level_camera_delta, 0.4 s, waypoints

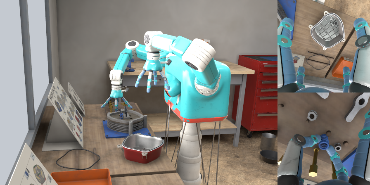R -122 600 1802, 2 100 1, -3 1 -100, 19, tips 0 -16 123, 92 0 112, 0 16 123, -92 0 112. L 71 329 1321, 1 100 0, 96 -1 -26, 126, tips 0 73 123, 73 0 123, 0 -73 123, -73 0 123. Base. Camera 1469, 1 26 96, 100 -3 0

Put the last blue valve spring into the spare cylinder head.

R500500500500500500482t500507498i502500498m500489496r498500498 L500500500 B500500500
